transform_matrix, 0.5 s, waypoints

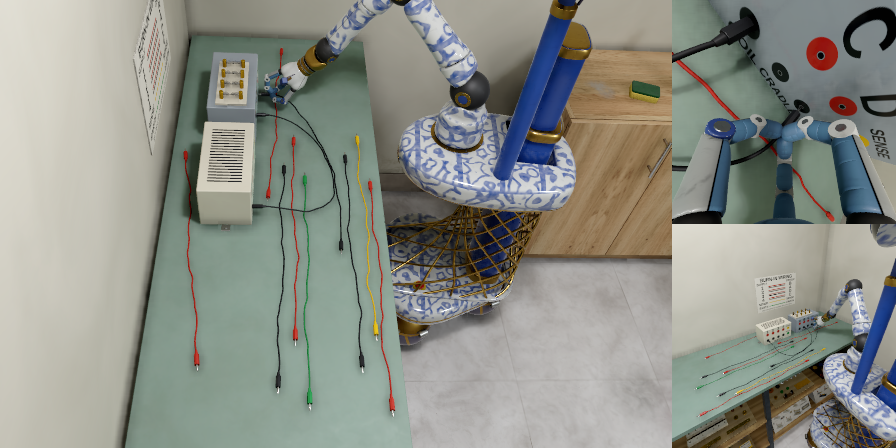R 645 -153 42, 69 3 -72, 40 -85 35, 2, tips 0 -10 133, 5 3 130, -8 6 133. Base. Camera 438 1528 1397, -2 -65 -76, -100 -6 7
matrix: 0.604 0.397 0.691 0.645 0.526 -0.850 0.028 -0.153 0.598 0.346 -0.723 0.042; gripper: 0.002; thumb: 0.000 -0.010 0.133; index: 0.005 0.003 0.130; middle: -0.008 0.006 0.133
base: 0.000 0.000 0.000

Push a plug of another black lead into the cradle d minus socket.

matrix: 0.408 0.345 0.845 0.652 0.542 -0.836 0.080 -0.155 0.735 0.426 -0.528 0.042; gripper: 0.000; thumb: 0.000 0.002 0.124; index: -0.007 -0.004 0.120; middle: 0.007 -0.005 0.119
